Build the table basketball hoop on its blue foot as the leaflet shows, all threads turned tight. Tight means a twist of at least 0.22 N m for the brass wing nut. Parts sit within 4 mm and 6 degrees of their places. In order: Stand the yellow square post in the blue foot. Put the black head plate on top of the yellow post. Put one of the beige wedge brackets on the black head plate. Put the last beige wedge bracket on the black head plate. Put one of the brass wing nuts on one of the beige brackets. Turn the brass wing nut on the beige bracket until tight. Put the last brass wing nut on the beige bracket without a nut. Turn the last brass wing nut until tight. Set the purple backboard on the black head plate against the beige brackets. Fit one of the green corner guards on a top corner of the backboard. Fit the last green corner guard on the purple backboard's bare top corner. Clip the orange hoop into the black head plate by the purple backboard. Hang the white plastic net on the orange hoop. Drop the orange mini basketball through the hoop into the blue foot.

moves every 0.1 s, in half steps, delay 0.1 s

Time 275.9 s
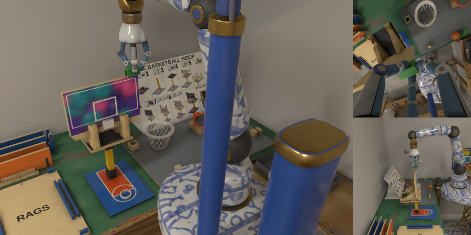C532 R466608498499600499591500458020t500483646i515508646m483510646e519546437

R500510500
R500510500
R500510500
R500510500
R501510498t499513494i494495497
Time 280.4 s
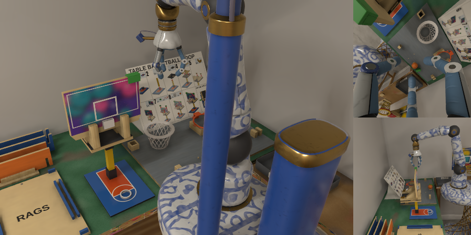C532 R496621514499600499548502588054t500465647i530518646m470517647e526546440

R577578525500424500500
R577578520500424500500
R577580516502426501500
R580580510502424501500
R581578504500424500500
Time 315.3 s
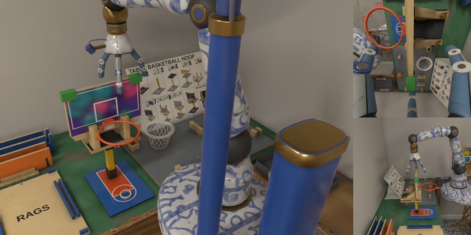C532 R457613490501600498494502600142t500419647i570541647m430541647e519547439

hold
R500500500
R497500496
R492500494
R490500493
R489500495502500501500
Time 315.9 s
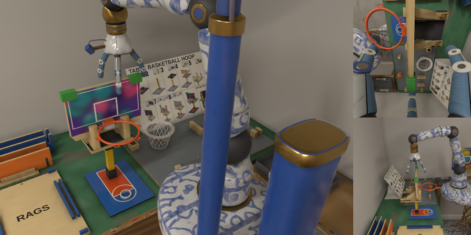C532 R455613489501600498494502600142t500419647i570541647m430541647e518547439

R491500496
R492500494
R493500496
R496500498m501499500
hold
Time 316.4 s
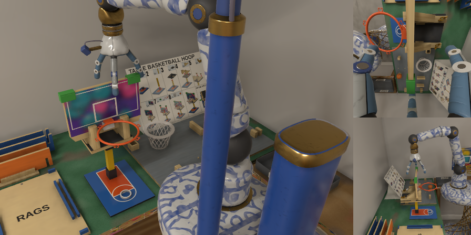C532 R453613488501600499494501600142t500419647i570541647m429541646e518547439

hold
hold
R506496505500502500500
R512492508
R510482507
R505474503
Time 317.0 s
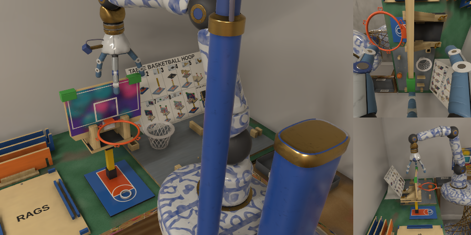C532 R455611489500600499495501600142t500419647i570541647m430540647e518547439

R502474501
R500478500
R500486500
hold
hold
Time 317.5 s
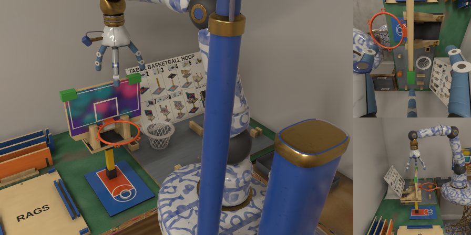C532 R455607489500600499495501600142t500419647i570541647m430540647e518547439

hold
hold
R500492500499484497500
R500484500498466499500
R499480502500450500500
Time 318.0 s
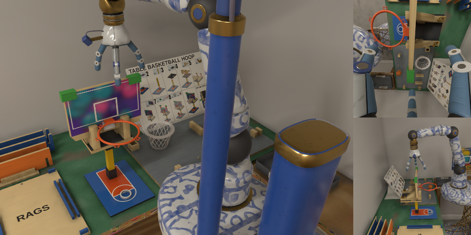C532 R455605489501600499483502598142t500419647i570541647m430540647e518547439

R498478499500438500500
R494480495500432500500
R490486493499430502500
R485492490497428501500
R479498488498430499500
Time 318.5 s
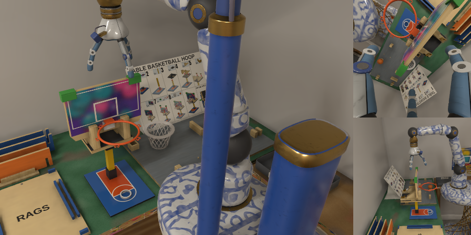C532 R453601487501600499428501569142t500419647i570541647m430540647e517547440

R476504486500430500500
R477506484499430502500
R477508484499430502500
R476508486498428499500
R475508483498428499500
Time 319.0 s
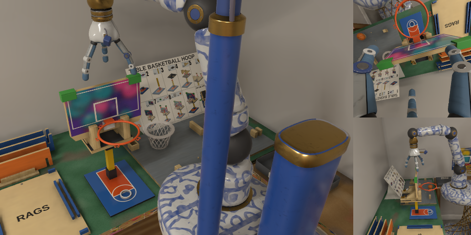C532 R446602483501600500401501510142t500419647i570541647m430540647e515548441

R475506483499430502500
R475506483499430502500
R475508483499430502500
R476508486497430501500
R477508484500428500500
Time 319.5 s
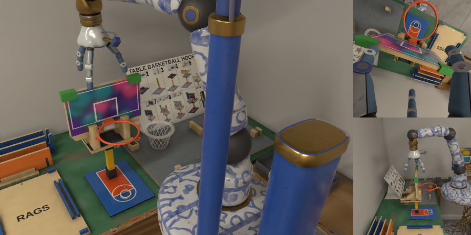C532 R440604479501600499415500447142t500419647i570541647m430540647e512549443

R477508484500428500500
R475506483499430502500
R475506483497430501500
R477508484497430501500
R476512486499432502500
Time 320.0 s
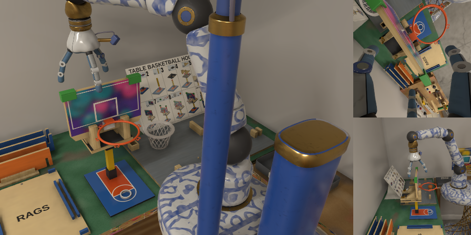C532 R433606474501600499467499406142t500419647i570541647m430540647e508551446

R478516487499436502500
R484528488500452500500
R488534492500468500500
R496524496499484502500
hold
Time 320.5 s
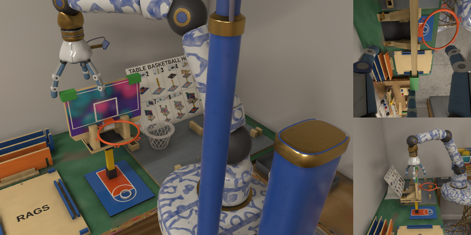C532 R429613471500600499506499400142t500419647i570541647m430540647e506552447

hold
hold
hold
R503500504
R508500506501500498500
R510498507
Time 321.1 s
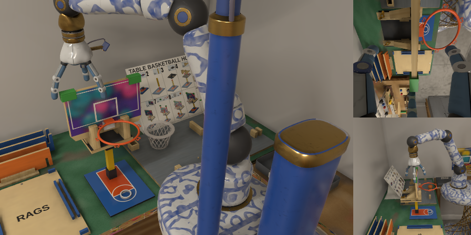C532 R429613472500600499506499400142t500419647i570541647m430540647e507552447

R511498505
R511500505
R510500507
R506498505
hold
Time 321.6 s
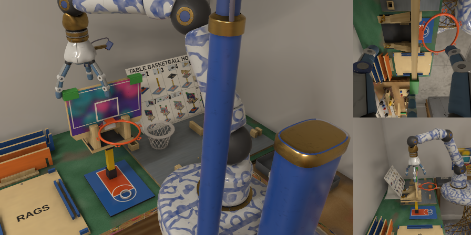C532 R432613474500600499506499400142t500419647i570541647m429541646e508551447

hold
R494498495498500499500
R488492492
R490482493
R496474496
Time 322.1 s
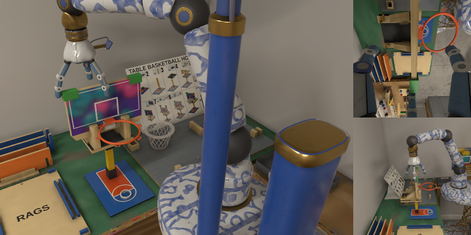C532 R431612473501600499506498400142t500419647i570541647m430540647e507552447

R498474499
R500478500
R500488500
hold
hold
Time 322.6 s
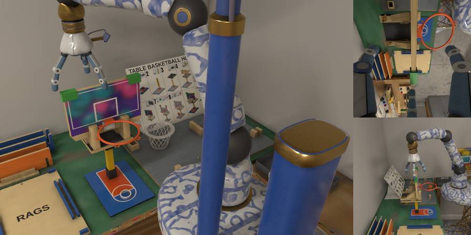C532 R430607472501600499506499400142t500419647i570541647m430540647e506552447

R504472506501504498500
R513448515501508498500
R537450543500510500500
R561466570500512500500
R575488586500512500500
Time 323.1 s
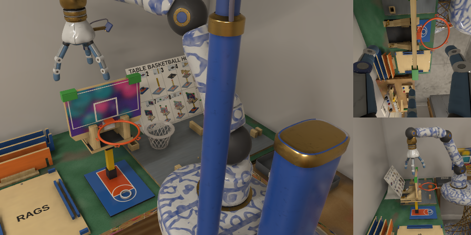C532 R436598479501600499500499400142t500419647i570541647m430540647e509552449

R578506590500510500500
R579516593500510500500
R581518594501512498500
R581518594501512498500
R581518594503510499500
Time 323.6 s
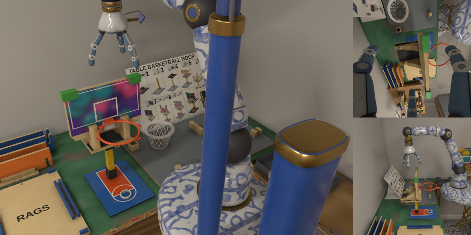C532 R457600504501600498489498401142t500419647i570541647m430540647e517551453

R579518593503510499500
R580520591501512498500
R576534589500512500500
R571552582502512501500
R553578560503512499500
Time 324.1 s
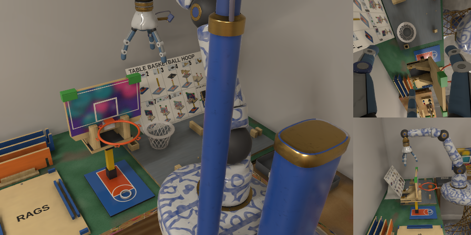C532 R478608528500600498479498402142t500419647i570541647m430540647e522554462

R532600538503512499500
R515616519503512499500
R506622505503512499500
R501624498502512501500
R497622496502510501500
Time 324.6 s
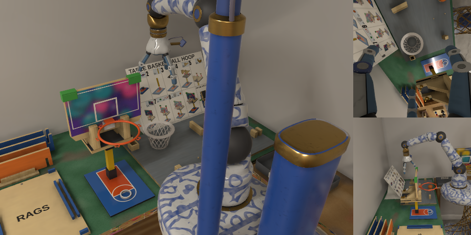C532 R484637536501600499468500405142t500419647i570541647m430540647e522557468

R499622497500510500500
R498622499500510500500
R500620500502510501500
R501612498502510501500
R501590498502508501500
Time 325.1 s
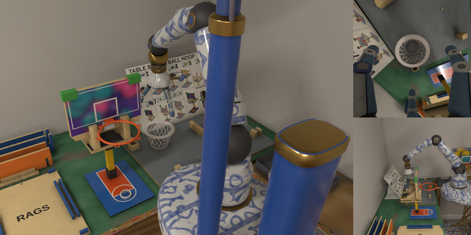C532 R484670536501600499459499409142t500419647i570541647m430540647e518565478

R500564500502506501500
R499534497
hold
R500500500
hold
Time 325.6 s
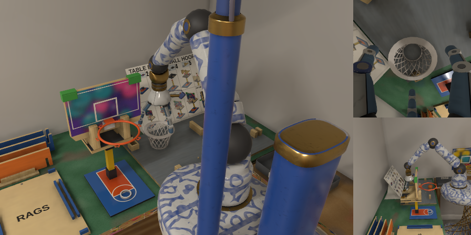C532 R484682536500600500455500410142t500419647i570541647m430540647e517569482

hold
R496510498
R495522497
R495530497
R496530498
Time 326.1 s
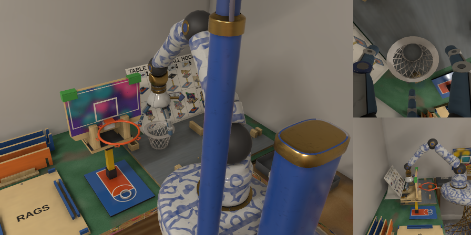C532 R483686535500600500456500410142t500419647i570541647m430540647e516571483

R498526499
R500520500
R502512501
hold
hold
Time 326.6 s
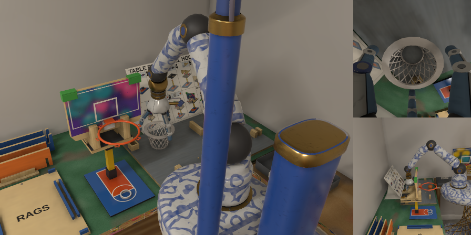C532 R483690536500600500455500410142t500419647i570541647m430540647e515573485

Rt500502500i499499500m503499500
Rt500508500i494496500m507496500
Rt500511500i491494500m510494500
Rt500510499i491495499m510494499
Rt500508499i492495499m504498499
Rt500498501i498499501m502499501
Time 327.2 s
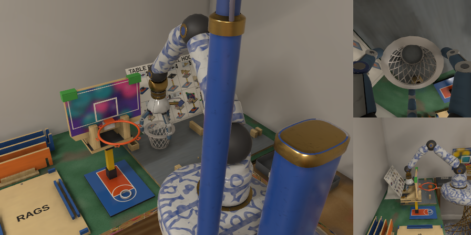C532 R483690536500600500455500410127t500429646i562536646m438535646e515573485

Rt500500502i493497503m508496503
Rt500502502i491495503m511494503
Rt500504501i492496502m509495502
Rt500507501i490495501m510495501
R500498500
R500490500t500507501
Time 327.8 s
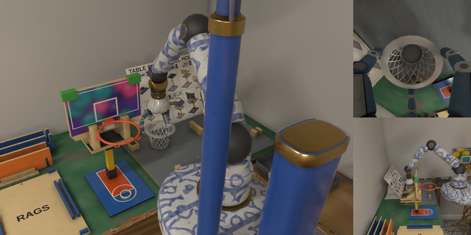C532 R483690536500600500455500410125t500428647i562535647m440534647e515573485

R500480500i490495502
R500474500
R500476500i490494502
R500484500
hold
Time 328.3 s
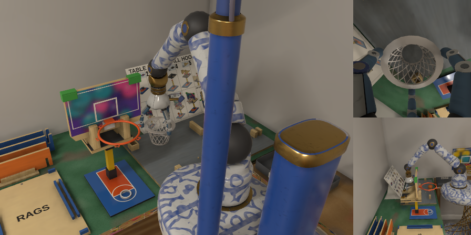C532 R483685536500600500455500410125t500428647i562535647m440534647e516570483

hold
hold
R504476491
R511450478
R525432454
R537428434
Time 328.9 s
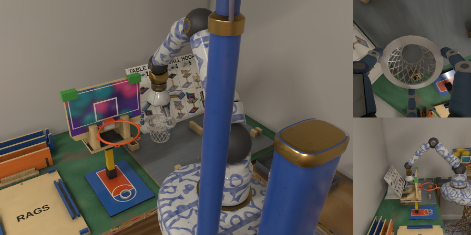C532 R485678532500600500456500410125t500428647i562535647m440534647e519563476

R546430420
R550432413
R551436411
R552436409499500497500
R545434409
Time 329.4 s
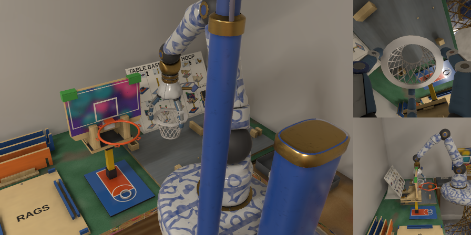C532 R497660510500600501456501410125t500428647i562535647m440534647e529548449

R538430410
R525426410
R508422412
R483420418
R461420425t500506501i490493502
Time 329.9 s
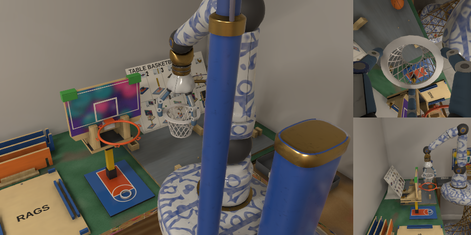C532 R504640486501600502456502410125t500428647i562535647m440534647e534544416

R442422438
R426426448
R412430457
R405434462
R403436465500500500500
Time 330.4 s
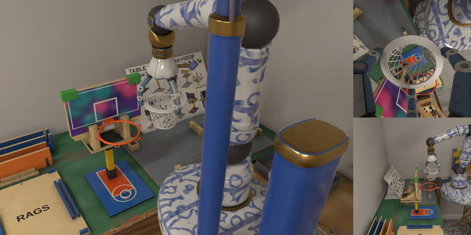C532 R485621471502600501456502410125t500428647i562534647m440534647e536545410

R402438467
R399442466
R401460466
R421512474
R448568483499498502500
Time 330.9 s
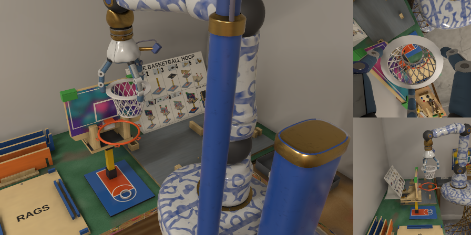C532 R460608462502600502456503410125t500428647i562534647m440534647e529544424

R475600492
R491606496
R500590500
R500566500
R500536500
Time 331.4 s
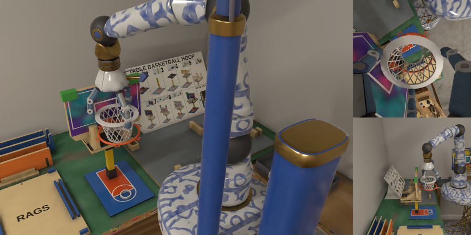C532 R455632460502600501456502410125t500428647i562534647m440534647e526544431

hold
hold
hold
R500500500
R500504500
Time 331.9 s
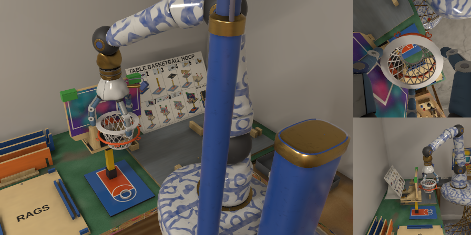C532 R455635460502600501456502410125t500428647i562534647m440534647e525545431

R503508499501500503500
R503510499
R503508499
R503510499499500502500
R502510501501500503500
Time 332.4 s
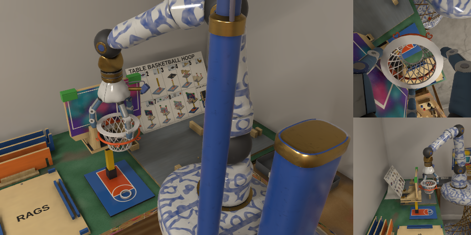C532 R456637460500600502456502410125t500428647i562534647m440534647e526544431

R500510500
R501510498t501506501i488494502m509495501
R501510498
R501510498
R500510500
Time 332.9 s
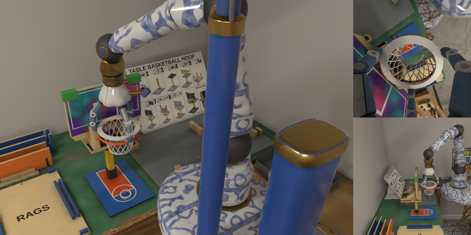C532 R456640460499600502456502410125t500428647i562534647m440533647e525544431

R500510500
R500510500
R501508498
R501506498
hold
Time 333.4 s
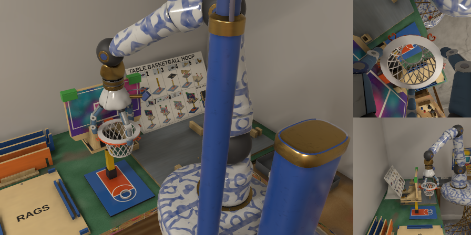C532 R456642459499600502456502410125t500428647i562534647m440533646e525545432

hold
hold
Rt500503501i495496501m504498501
Rt500501500i500500501m501500500
Rt500499500i501501500m499501500
Rt500498500i501501500m499501500
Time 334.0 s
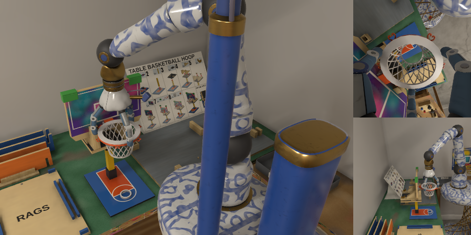C532 R456643459499600502456502410128t500427647i564535647m439534646e525545432

Rt500497500i501501500m498501500
Rt500497500i502501500m498501500
Rt500495500i505503500m493504500
Rt500497500i504503500m494504500
hold
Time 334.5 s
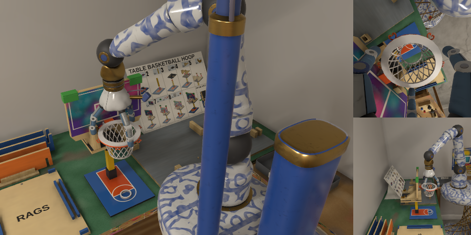C532 R456643459499600502456502410141t500421647i568538647m432538646e525545432

Ri500501500
R502492501
R502480501
R500466500t500507500i495498500m506497501
R500454500500502500500t500512500i490495500m511495501
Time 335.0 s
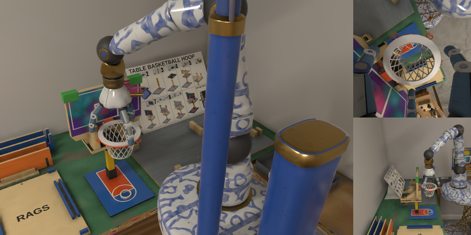C532 R456639459499600502456502410139t500422647i567538647m432538646e526544430

R503436504500504500500t500511500i490495500m511494500
R508414506498504499500t500508500i491495500m510495500
R533428519498506499500t500505500i491494500m509495500
R571478537498508499500t500504500i490494500m510494500
R596524550498508499500t500505500i490494500m510494500
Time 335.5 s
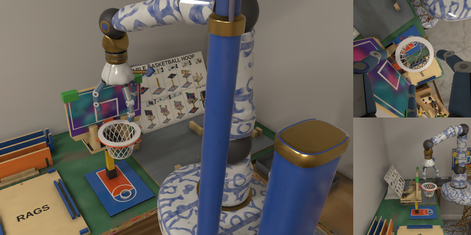C532 R464624464499600501452501412106t500437647i552530647m449530647e531544421

R600548554500508500500t500507500i490495500m510495500
R599558553501506498500t500508500i490494500m510494500
R597562552499506497500t500508500i496498500m504498500
R599564553499506497500t500508500i496497500m504497500
R599564551501506498500t500509500i497498500
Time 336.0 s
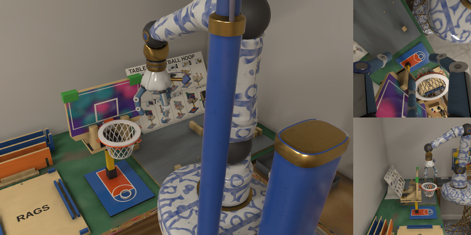C532 R490638478499600500446500416081t500448647i541524647m460523647e534544418

R599564551501506498500t500508500
R597562552501506498500t500502499i494497499m506497499
R597564552501506498500t500502500i499500500m501500500
R598564551501506498500t500502500
R598564551501508498500t500502500i502501500
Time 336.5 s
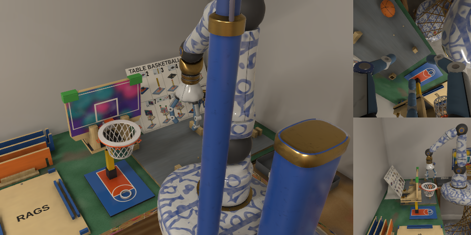C532 R516655492499600499442499419071t500455647i537521647m463521647e534544430

R597564552
R599564553502506496500
R597566552502508496500e526522591
R588574548501506498500
R576586540501506498500
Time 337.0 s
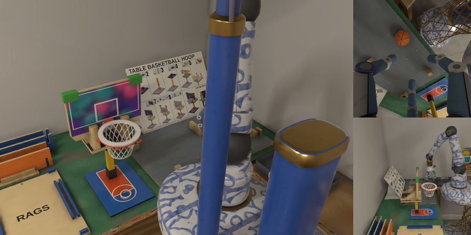C532 R541673506499600499437499423072t500456647i538522647m462522647e539549454

R553584528501506498500
R528574516503504499500
R509552504503502499500
R502524501
hold
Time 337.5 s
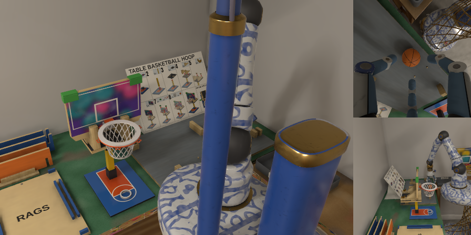C532 R549689510500600499434499425072t500456647i538522647m462522647e544557469

hold
R499518502501500498500
R498536504
R498548504
R499550502
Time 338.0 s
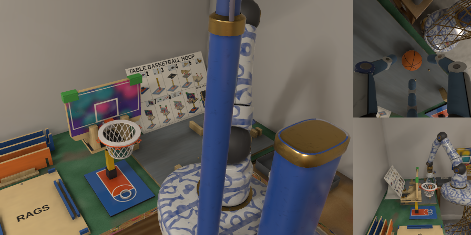C532 R549696511500600500434500425072t500456647i538522647m462522647e544561475

R500542500
R500530500
R500516500
hold
hold
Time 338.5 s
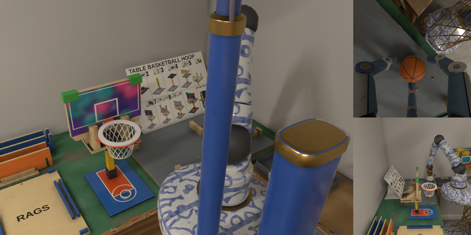C532 R549703511500600500434500425072t500456647i538522647m462522647e545565480

Rt500503500i498499500m503498500
Rt500509500i493496500m508496500
Rt500512500i490494500m511494500
Rt500512500i490494500m511494500
Rt500511500i489494500m510494500
Rt500502499i498499499m503498498
